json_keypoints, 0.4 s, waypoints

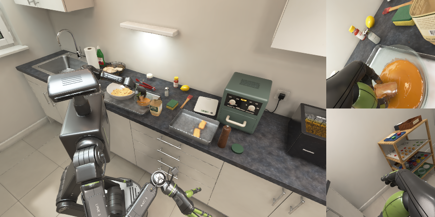R 487 -419 110, 90 -4 -43, -4 -100 0, 96, tips 15 -12 123, 21 106 124, 4 106 126, -13 107 121, -27 101 104. L 338 504 42, -5 15 -99, -93 -36 -1, 14, tips 15 -27 124, 15 -68 126, 7 -44 69, -10 -41 61, -21 -40 55. Base. Camera 233 -702 911, 18 75 -63, 97 -23 1
{"right": {"points": [378.3, -414.7, 161.8, 489.2, -361.5, 110.4, 484.0, -477.4, 110.3], "thumb": [15.3, -12.4, 123.0], "index": [20.9, 106.2, 124.0], "middle": [3.9, 106.3, 125.5], "ring": [-12.6, 106.7, 121.5], "little": [-27.3, 101.2, 103.9]}, "left": {"points": [344.2, 485.9, 160.7, 322.8, 497.5, 42.0, 354.2, 509.6, 42.3], "thumb": [15.0, -27.2, 124.3], "index": [14.7, -67.9, 125.5], "middle": [6.5, -43.8, 68.9], "ring": [-10.2, -41.3, 61.3], "little": [-21.2, -40.2, 55.5]}, "base": [0.0, 0.0, 0.000]}

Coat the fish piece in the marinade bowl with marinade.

{"right": {"points": [378.8, -415.1, 161.3, 489.7, -361.9, 110.0, 484.6, -477.8, 109.8], "thumb": [15.1, -13.0, 123.2], "index": [20.9, 106.4, 124.1], "middle": [3.8, 106.5, 125.5], "ring": [-12.5, 105.8, 121.5], "little": [-28.2, 104.3, 102.0]}, "left": {"points": [352.7, 465.7, 144.8, 335.5, 484.5, 27.1, 354.2, 491.6, 27.2], "thumb": [15.2, -31.9, 123.5], "index": [15.1, -63.8, 124.8], "middle": [6.5, -43.9, 69.2], "ring": [-10.2, -41.6, 61.1], "little": [-21.5, -40.3, 54.5]}, "base": [0.1, 0.0, -0.001]}
